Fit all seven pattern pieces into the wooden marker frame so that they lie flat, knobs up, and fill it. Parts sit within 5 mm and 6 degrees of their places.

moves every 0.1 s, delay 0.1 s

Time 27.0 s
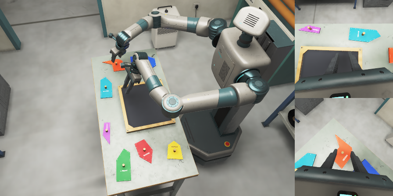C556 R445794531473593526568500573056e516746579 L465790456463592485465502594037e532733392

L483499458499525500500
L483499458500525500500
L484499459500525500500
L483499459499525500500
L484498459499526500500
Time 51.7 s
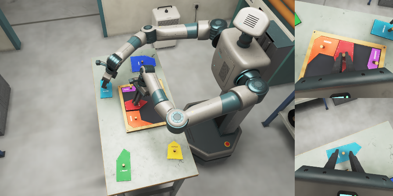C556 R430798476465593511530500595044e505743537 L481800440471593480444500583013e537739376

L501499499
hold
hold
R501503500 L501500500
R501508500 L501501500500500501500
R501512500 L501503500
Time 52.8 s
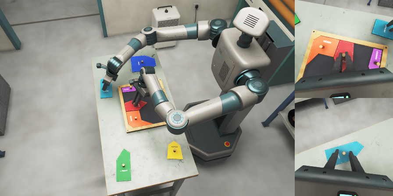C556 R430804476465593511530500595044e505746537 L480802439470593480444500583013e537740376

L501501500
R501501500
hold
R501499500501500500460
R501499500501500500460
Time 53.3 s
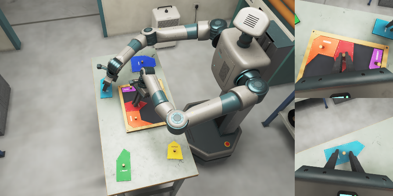C556 R430806476465593511530500595042e505747537 L480803439470593480444500583013e537740376

R501498500500500500473
hold
hold
hold
L501500500500500500531
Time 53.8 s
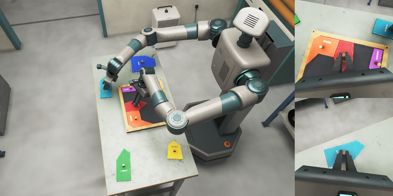C556 R430806476465593511530500595013e505747537 L480803439470593480444500583013e537740376

hold
hold
hold
L501497500
L501487499
R501497500 L503476497
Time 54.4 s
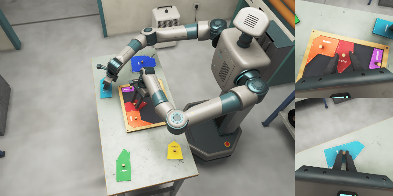C556 R430806476465593511530500595013e505747537 L480803439470593480444500583044e537740376

R501490500 L511466487501499500500
R502479500500499500500 L522463473501498500500
R508463499500495501500 L533471459500497500500
R516452498500491500500 L540483449500496499500e525487449
R525457498500485500500 L544492445500496499500e530480445
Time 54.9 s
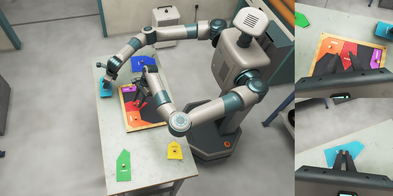C556 R431801476465593510529500596013e505744538 L485792432470593480443499582044e540735368

R531470499501480500500 L546497442500496499500e536482442
R536485499501477500500 L547499442500496499500e539488444
R537492499500475500500 L548500442500496498500
R538498499500475499500 L548501442500495498500
R538499499500475499500 L548500442500495498500
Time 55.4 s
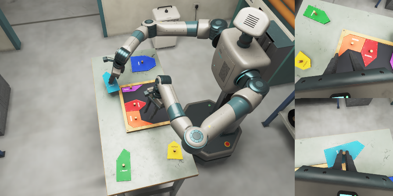C556 R442789475462593501502500600013e506741550 L503790410471593479439499579044e554729346

R539500498500475499500 L547500442500495499500
R540500498500475499500 L547500442500496499500
R540500498500475499500 L547500442500496499500e564499453
R540499499500475499500 L547500442500496499500e567497457
R540499499500475499500 L547502443500496499500
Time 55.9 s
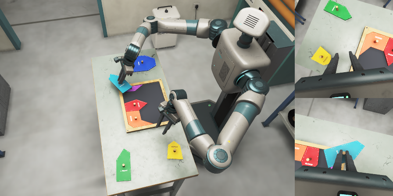C556 R457789474465593488468500595013e509742561 L522790386473594478434499575044e577730325

R540500499500474500500 L545505445500496499500
R539499499500475500500 L537511455500497499500
R539499499500475500500 L527518467500497499500
R540499500500475499500 L517519481
R539500500500475499500 L508515491
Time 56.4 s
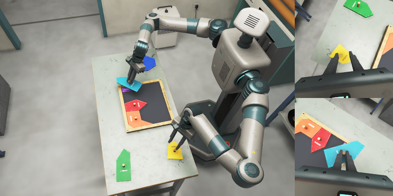C556 R473789474470593477437499578013e512743571 L538794366475594477431499572044e604731312

R540499500500475499500 L504509497
R540499500500475499500
R541499500500475500500
R541500500500475500500
R541504500500475499500
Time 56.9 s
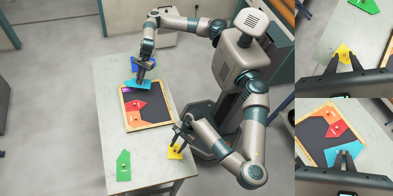C556 R489789473481593469414499551013e515744577 L540798363476594477430500571044e607733311

R539510501500475499500
R532520501500480499500
R523527501500486500500
R513526501499492500500
R506519501
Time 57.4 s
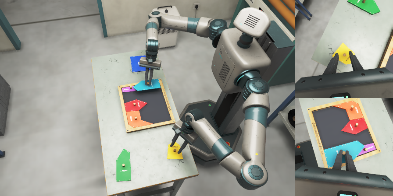C556 R503795473491593465403500523013e517748580 L540798363476594477430500571044e607733311

R503511501
R501505501500500500500
hold
hold
R501499500
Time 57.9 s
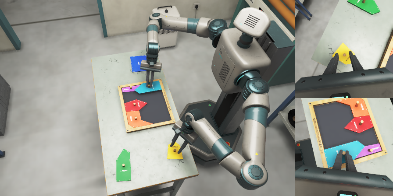C556 R504800474493593464402500520013e519751581 L540798363476594477430500571044e607733311

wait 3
R501499501
L500499502
R500499502
hold
hold
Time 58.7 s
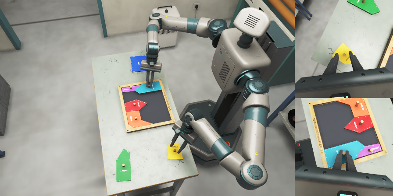C556 R504800474493593464402500520013e519751581 L540798364476594477430500571044e607733311

R501499501
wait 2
R501500501 L501503501
R502502501 L501508501
R502504501 L501512501
R501505501 L501514501
R501504501e501500501 L501514500e499504502
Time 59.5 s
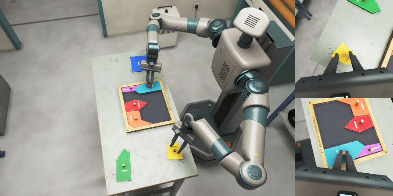C556 R504801474493593464402500520013e519752582 L540800364476594477430500571044e606734311

R501504502 L501513501
R502504502 L501510501
R501505502 L501507501
L500503500
hold
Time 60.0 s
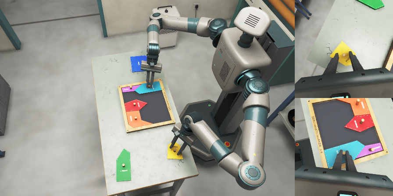C556 R504802474492593464402499520013e519752582 L540805364476594477430500571044e606735312

hold
L500499501500500500460
L500499501500500500460
L500499501500500500460
L501499501500500500485
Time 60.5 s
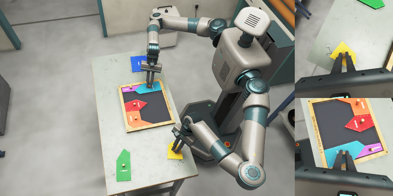C556 R504802474492593464402499520013e520752582 L540806364476594477430500571013e606736312

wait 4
R501499501
R501496501
R501494500499501498500 L500499501
R501493499497501497500
hold
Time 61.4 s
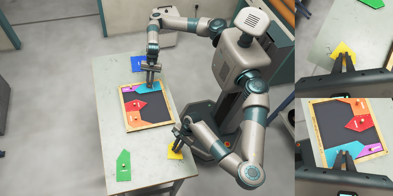C556 R504801474493593463402501520013e519751582 L540806364476594477430500571013e606736312

hold
hold
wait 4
R501500501500500501500
R501501501
R501503501500499501500
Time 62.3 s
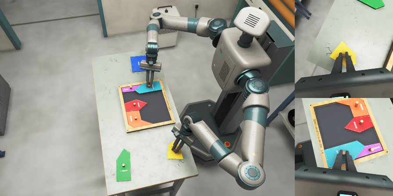C556 R504800474494592461402502521013e520751583 L540806364476594477430500571013e606736312

R501504501
R501504501
R501504502
R501505502
R501505502
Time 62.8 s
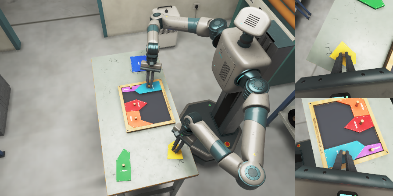C556 R504801474493592461402501520013e520752583 L540806364476594477430500571013e606736312

hold
hold
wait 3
R501499501
R501496501
R501494500499501498500
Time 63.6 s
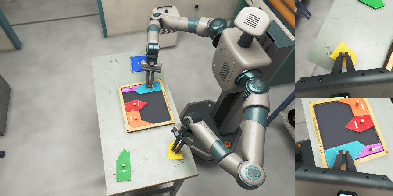C556 R504802474493592461402501520013e520752583 L540806364476594477430500571013e606736312

R501493499498501497500
R501494499498501498500
R501496500498501499500
hold
hold
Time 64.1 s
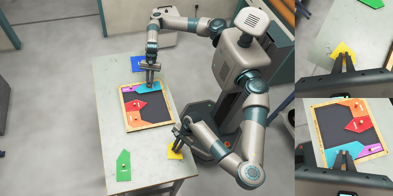C556 R504800474495591460402504521013e520752584 L540806364476594477430500572013e606736312

hold
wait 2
R501500500500499501500
R501502500501499502500
R501503500
R501504501500499502500
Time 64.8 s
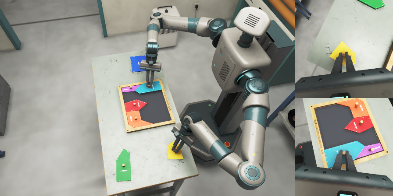C556 R504801474494591460402503521013e521752584 L540806364476594477430500571013e606736312

R501504502
R502504502
R502505502
R501503501
hold
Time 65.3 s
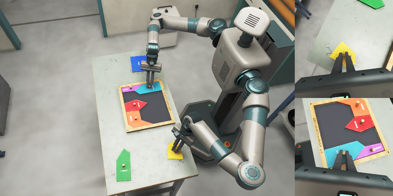C556 R504803474493591459402502520013e521753584 L540806364476594477430500571013e606736312

hold
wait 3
R501500501500500500531
hold
hold
hold
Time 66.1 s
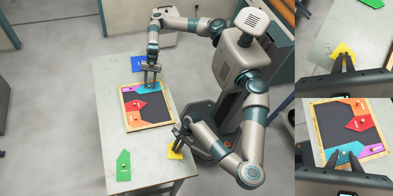C556 R504803474493591460402501520044e521754584 L540806364476594477430500571013e606736312

R501493500 L501494500
R501483500 L501486500
R499471504500504500500 L498471504500502500500
R498464511500510500500 L493456512500505500500
R496467519501516500500 L483453525500510500500
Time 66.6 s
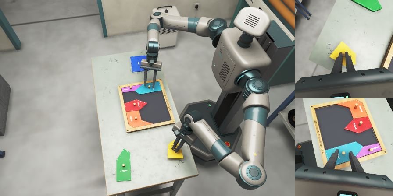C556 R504798474492591460402501522044e521752584 L539801364476594477431500572013e607734311

R494477524501521500500e505484514 L472463540500516500500e455483515
R494488526501523499500e507488515 L463478552500520500500e443489522
R493494527501524499500 L459490558500523500500e440493528
R494498528501524499500 L457496561500524500500
R494499528501525500500 L457498562500525501500
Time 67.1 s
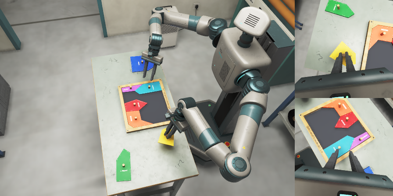C556 R502790484482592465413502549044e523745590 L526790381472595483450500587013e590728318

R494499528501525500500 L457498562500525501500
R494499528501525500500 L457498563500525501500
R494499528501524499500 L457498562501524501500e452499539
R494499528501524499500 L457499562501524501500
R495499528501524499500 L458499562501525501500
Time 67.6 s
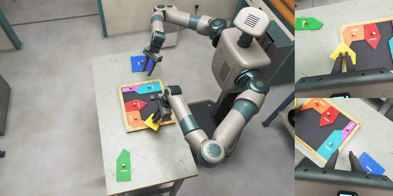C556 R499790495472592474435502576044e526745595 L508789406468595494482500598013e568729332

R495499528501525500500 L458499562501525501500
R496499528501525500500 L458498562500525501500
R496499528501525499500 L458498562500525501500
R495499528501525499500 L458498562501525502500
R495499528501524499500 L458499561501525502500e468500549
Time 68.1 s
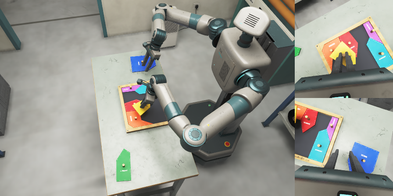C556 R496790507466593486465501594044e529744598 L491789431469595505517500599013e551729350

R496499528501524499500e504496506 L458502560501524501500e472502550
R496499528501524499500 L459506559501524501500
R497499528501525499500 L465514550501520501500
R497500528501525499500 L476524535500514502500
R497499527501525499500 L487527519500508502500
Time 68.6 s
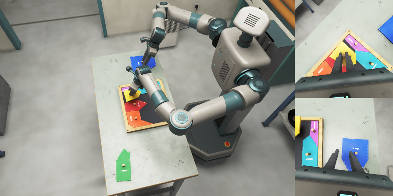C556 R494790518465594498498501600044e531743601 L475792455472595516547499588013e539730370

R497498526501524499500 L494523508
R497500527500524499500 L498515502
R498503527500525499500 L500508500
R498509526500523499500
R498515521500519499500
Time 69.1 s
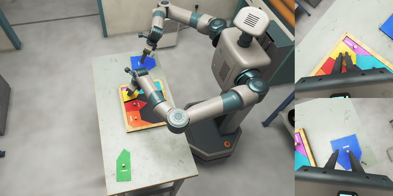C556 R492791529468594510532501595044e533743603 L472800458471594517552500586013e537736375

R499518514500513499500
R500516507
R501511503501503500500
hold
hold
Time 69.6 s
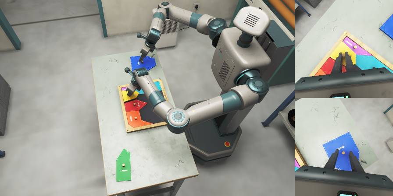C556 R492797534471595515546500589044e535745605 L472800458471594517552500586013e537736375

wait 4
L502499499
R501499498 L502499498
hold
hold
hold
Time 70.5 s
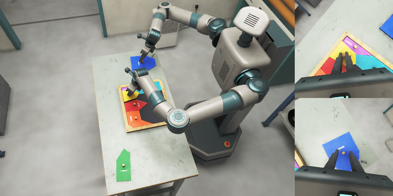C556 R492798534471595515546500589044e535746604 L472800458471594517552500586013e538736375

hold
R501503499 L501500499501500499500
R501507499 L501502499
R501512499 L501504498
R501514499e502505502 L501505499501500500500
R502514499e502504502 L501504499
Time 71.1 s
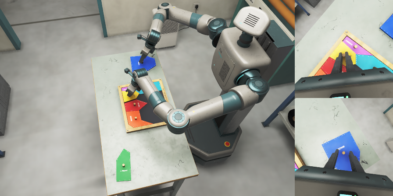C556 R492800534471595515546500589044e535747604 L472801458472594518552499586013e538736374

R501513499 L501504500
R502510499 L501504500
R501507499 L501505500
hold
hold
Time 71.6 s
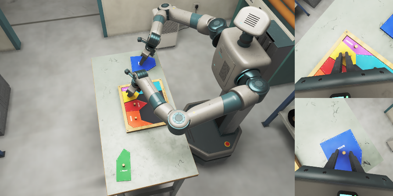C556 R492805534471595515546500589044e535748604 L472802458472594519552498586013e538738374

hold
R501499500500500501460
R501499500500500501460
R501499500500500500460
R501499499500500500485
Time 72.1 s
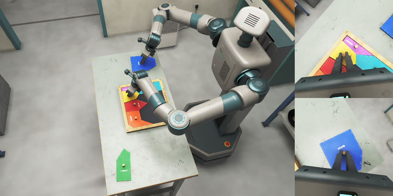C556 R492806534470594515546500589013e536749605 L472802458472594519551498586013e538738374

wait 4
L501499499
L501496499499500499500
L501496499502500493500
L501496498505501488500
L501497499505501489500
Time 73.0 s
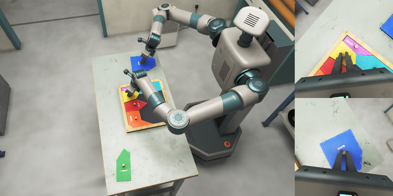C556 R492806534471594515546500589013e536749605 L472802458476595520551495586013e538737374

hold
hold
L502500500501500499500
hold
hold
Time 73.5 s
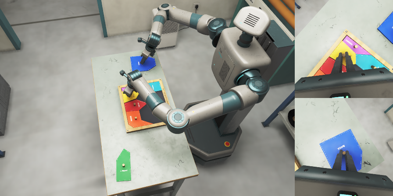C556 R492806534471594515546500589013e535749605 L472801458483596523551488585013e537738376

hold
L502501499
L502502499500500500500
L502504499
L502505499
L501506499
L501507499500499499500
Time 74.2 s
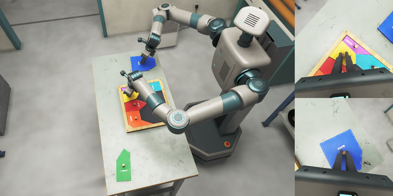C556 R492806534471594515546500589013e535749605 L472801458482596524552489585013e538738375

L501507499
L501507499
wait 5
L501502498
L501498498499500499500
L502495498497500500500
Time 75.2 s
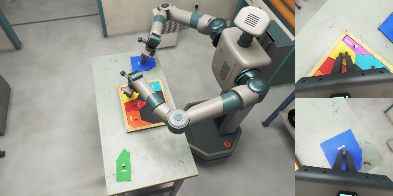C556 R492806534471594515546500589013e535749605 L472802458482596523551489585013e538739375

L503493499495501500500
L503494500495501501500
R501499500
L502497499
hold
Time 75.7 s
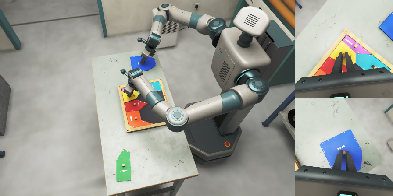C556 R492806534471594515546500589013e535749605 L473801457482597518552493585013e537736377

hold
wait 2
L501499499498500501500
L501499499497500502500
L501500499497500502500
L502501499
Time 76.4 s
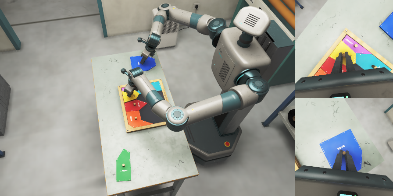C556 R492806534471594515546500589013e536749605 L473801457481597517552495585013e536735378

L501502499
L501503499
L501504499
L501504500
L501503500
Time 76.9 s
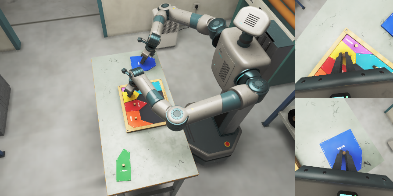C556 R492806534471594515546500589013e536749605 L473802457480597515552497585013e536736378

L501502500
hold
hold
hold
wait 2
R501490499 L501501500500499500531
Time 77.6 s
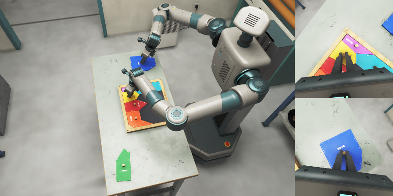C556 R492806534471594515546500589013e536749605 L473803457480597515552498585013e536736378

R501479498500499500500
R501462493500495500500
R503452486500490500500
R504456478500483500500 L502498499
R505469473500479500500 L502497499
